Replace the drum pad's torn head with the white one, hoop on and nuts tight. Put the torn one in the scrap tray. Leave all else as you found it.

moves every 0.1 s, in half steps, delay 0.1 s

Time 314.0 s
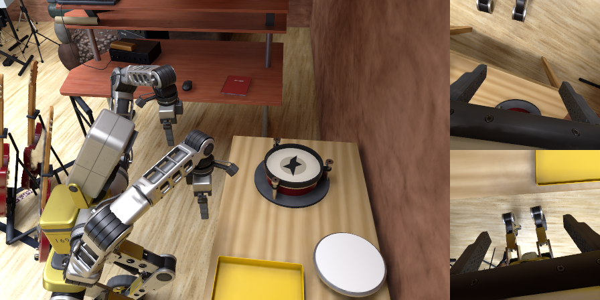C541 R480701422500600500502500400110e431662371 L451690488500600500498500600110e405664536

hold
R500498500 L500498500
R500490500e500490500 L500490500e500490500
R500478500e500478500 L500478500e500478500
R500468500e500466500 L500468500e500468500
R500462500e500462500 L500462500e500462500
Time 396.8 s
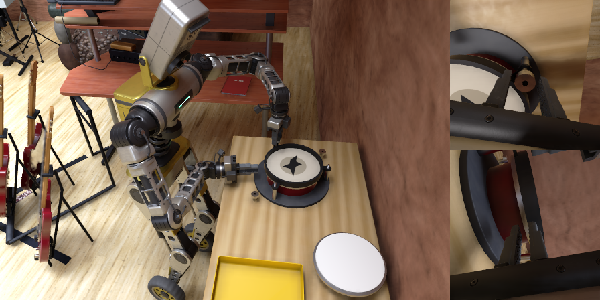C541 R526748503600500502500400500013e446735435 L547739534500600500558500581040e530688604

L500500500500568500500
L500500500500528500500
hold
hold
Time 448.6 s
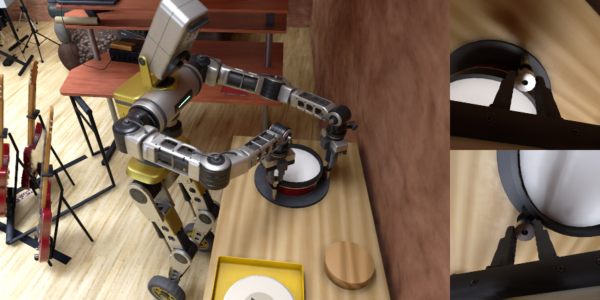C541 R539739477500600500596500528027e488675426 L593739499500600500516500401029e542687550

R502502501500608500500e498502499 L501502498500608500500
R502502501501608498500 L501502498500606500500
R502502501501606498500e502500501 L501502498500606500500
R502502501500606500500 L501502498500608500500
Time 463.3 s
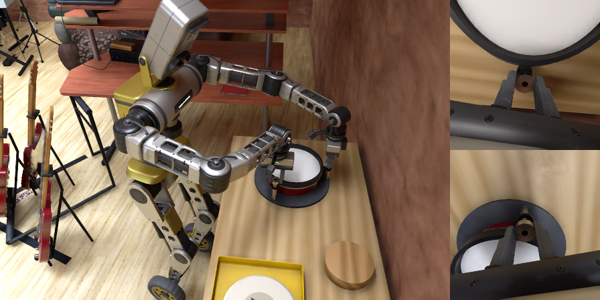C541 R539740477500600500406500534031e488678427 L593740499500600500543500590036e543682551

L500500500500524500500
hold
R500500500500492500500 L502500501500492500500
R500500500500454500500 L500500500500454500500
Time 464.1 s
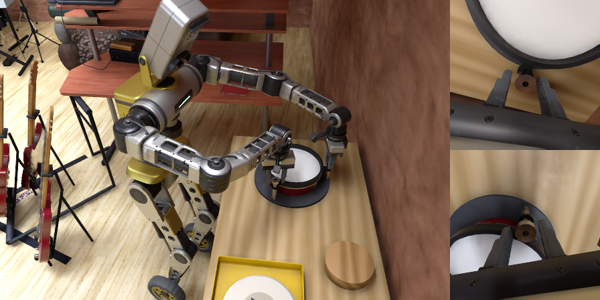C541 R539740477500600500401500483040e488678427 L593740499500600500494500600040e543682551

R500500500500388500500 L500502500500388500500
R500500500500388500500 L500500500500388500500
R500500500500388500500e502492501 L500500500500388500500
R500500500500390500500 L500500500500388500500
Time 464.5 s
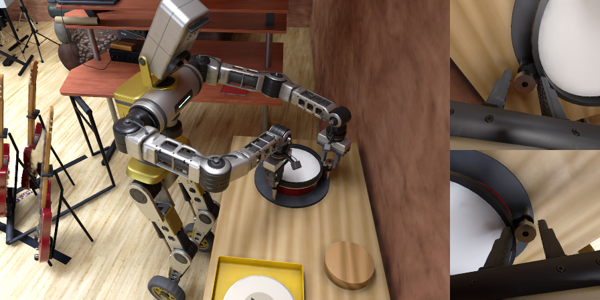C541 R539740477500600500445500416040e488677427 L593740499500600500422500563040e543684550

R500500500500390500500 L500500500500388500500
R500502500500388500500 L500500500500390500500
R500500500500388500500e502492501 L500500500500390500500
R500500500500388500500 L500500500500388500500
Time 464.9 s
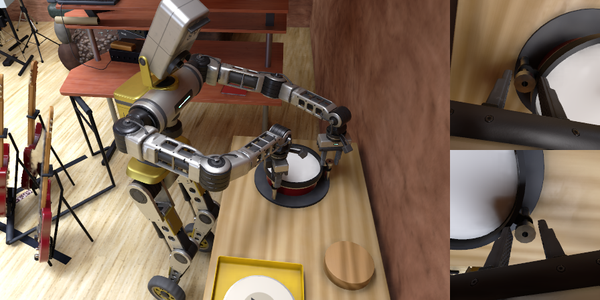C541 R539740477500600500524500403040e488677427 L593740499500600500401500486040e543684550

R500500500500388500500 L501500498500388500500
R500500500500388500500 L501500498500388500500
R500500500500390500500e500494500 L498500499500390500500
R500500500500390500500 L499500502500390500500
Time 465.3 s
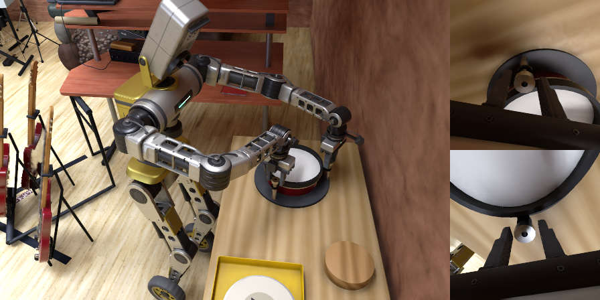C541 R539740477500600500587500451040e488676427 L593740499500600499443500418040e542685550

R500500500500388500500 L499500502502388501500
R500500500500388500500 L500500500502388501500
R500500500501388498500e502496501 L501500498500388500500
R500500500501388498500 L500500500500388500500e497512498
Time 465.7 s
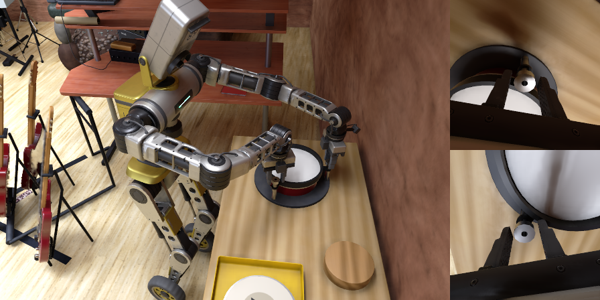C541 R539740477500600500595500531040e489676427 L593740499500600500521500402040e542686550

R500500500498390499500 L500500500500390500500
R500500500498390499500e500498500 L500502500500390500500
R500498500500388500500 L500500500500388500500
R500500500500388500500 L500500500500388500500
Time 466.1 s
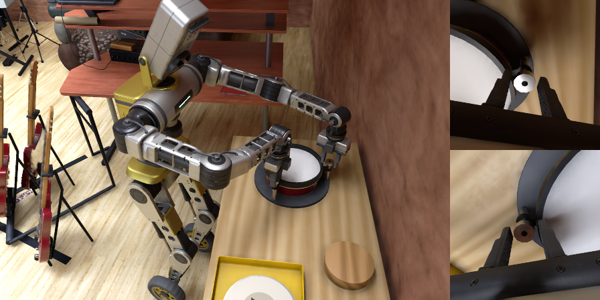C541 R539740477500600500543500590040e489675427 L593740499500600500585500448040e542688549

R500502500500388500500e500496500 L500500500502388501500
R500500500500388500500 L500500500500388500500
R500498500500396500478 L500500500500396500478
R500500500500432500500 L500500500500432500500
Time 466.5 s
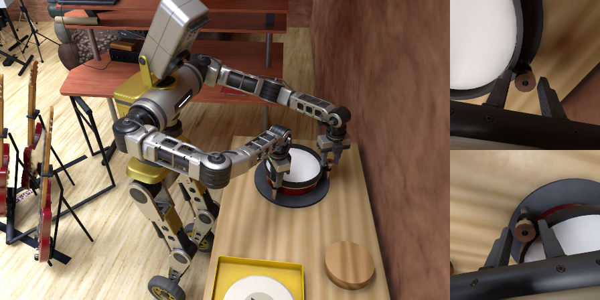C541 R539740477500600500463500593040e489674427 L593740499500600500596500527040e541689549

R500500500500472500500 L500500500500472500500
hold
hold
R500500500500500500500
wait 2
R500500500500546500500e502494501 L498500499500546500500
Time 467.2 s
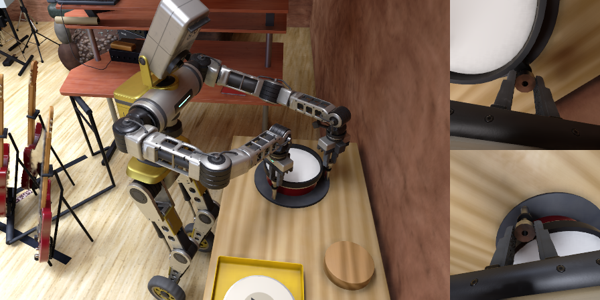C541 R539740477500600500444500583029e489675427 L593740499500600500588500547027e541689549

R500502500500592500500 L498500499500590500500
R500502500500610500500 L498500499500610500500
R500502500500610500500 L498500499500612500500
R500502500500612500500e498502499 L500500500500612500500
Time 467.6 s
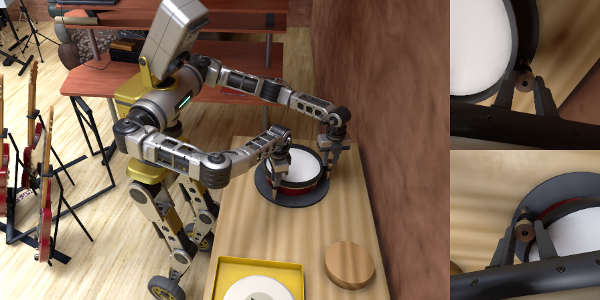C541 R539740477500600500494500600029e489674427 L593740499500600500600500496027e541689549

R500502500500612500500 L500500500500612500500
R500502500500612500500e500498500 L500500500500612500500
R502502501500612500500 L500500500500612500500
R502502501500612500500 L500500500500612500500
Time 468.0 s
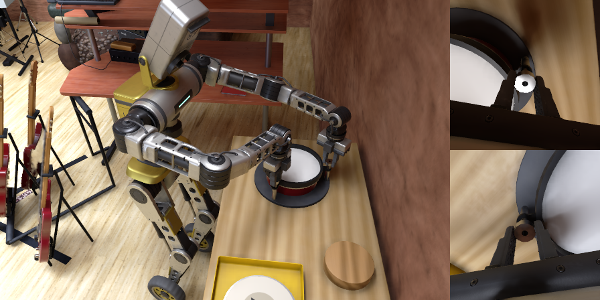C541 R539740477500600500569500573029e489675427 L593740499500600500565500424027e542687550

R502502501500612500500e498500499 L500500500500612500500
R502502501500612500500 L498500499500612500500
R502502501500612500500 L499500497500612500500
R502502501500612500500 L499500497500612500500
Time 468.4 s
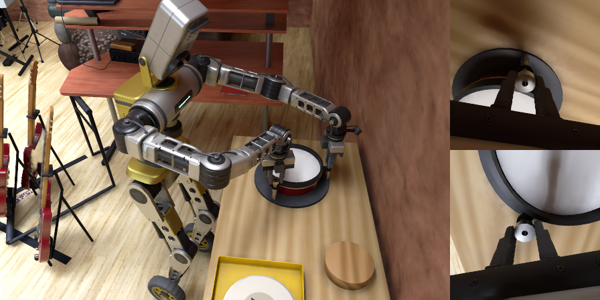C541 R539740477500600500599500489029e489675427 L593740499500600500479500402027e542686550

R502502501500612500500e498500499 L499500497500612500500
R503502502501612498500 L499500497500612500500
R503502502501612498500 L499500497500612500500
R503502502500612500500e501502503 L499500497500612500500
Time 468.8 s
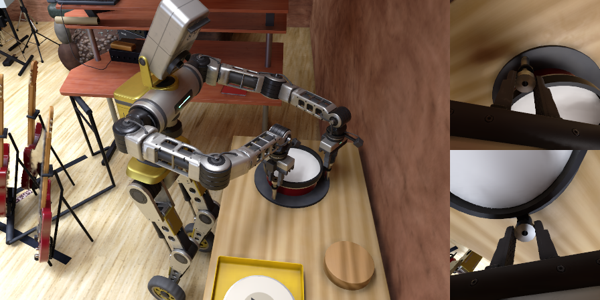C541 R539740477500600500567500426029e488676427 L593740499500600500420500440027e543685550

R503502502500612500500 L499500497500614500500e498500503
R504502500501612498500 L499500497500614500500
R503502499501612498500 L499500497500612500500
R503502499499612497500e502498501 L499500497500612500500
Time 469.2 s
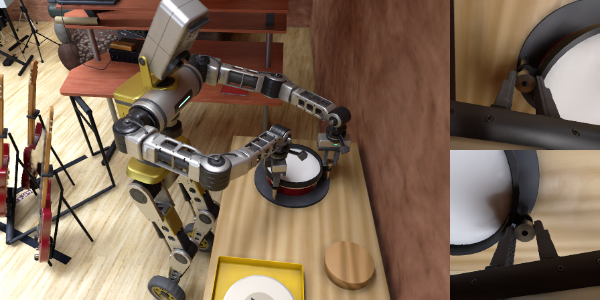C541 R539740477499600500492500400029e488676427 L593740499500600500402500519027e543684550

R503502499498612499500 L498500499500612500500
R503502499500612500500 L498500499499612502500
R503502499500612500500 L498500499499612502500
R503502499500612500500e498502499 L498500499500612500500
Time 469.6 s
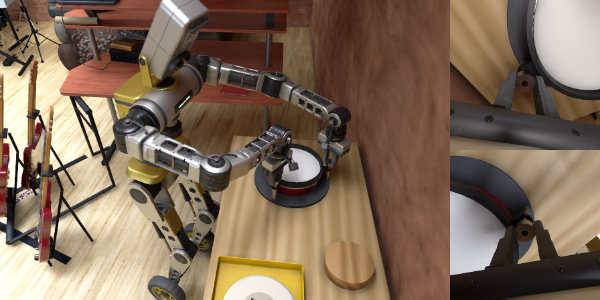C541 R539740477500600500421500438029e488677427 L593740499500600500447500585027e543683551

R503502499500612500500 L498500499500612500500
R503502499500612500500 L498500499500612500500
R501502498500606500511 L498500499500606500513
R501502498500568500500 L498500499500568500500
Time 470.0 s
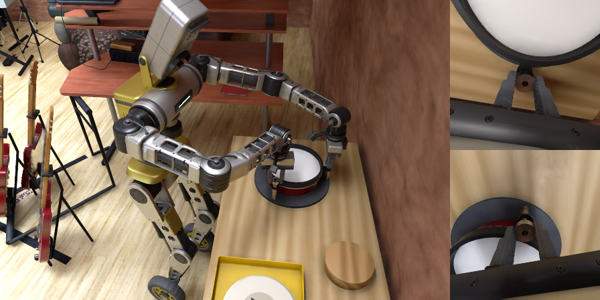C541 R539740477500600500401500515029e488678427 L593740499500600500526500597027e543682551

hold
hold
R500500500500492500500 L500500500500492500500
R500500500500454500500e503490502 L500500500500454500500
